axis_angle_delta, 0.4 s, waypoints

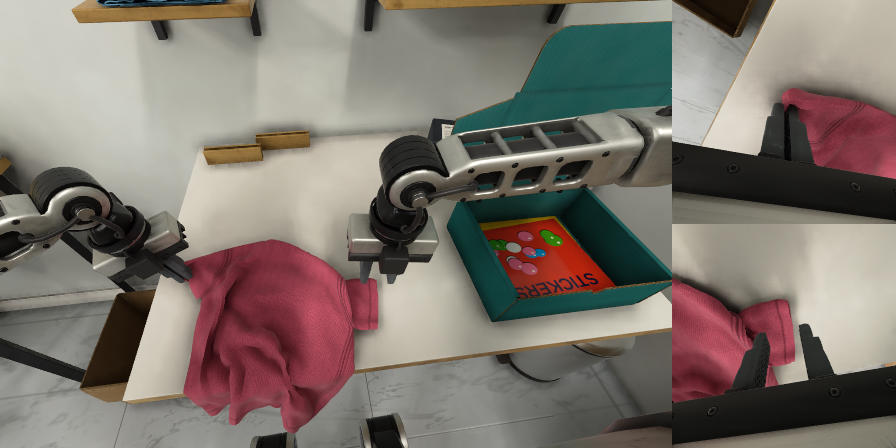R 337 -109 843, 0 6 -100, -12 -99 -6, 32. L 408 221 806, 7 -19 -98, 32 -93 20, 3. Base. Head -8 50. Camera 116 -11 1248, 64 -9 -77, -14 -99 0

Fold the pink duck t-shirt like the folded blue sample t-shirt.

right position: -0.5 0.9 -1.2; rotation: -0.40 0.06 -0.92 4.7; gripper: 3.0
left position: 0.0 0.0 0.0; rotation: 0.07 -0.50 -0.86 0.5; gripper: 0.0
base: 0.0 0.0 0.0
head: 0.2 -0.1
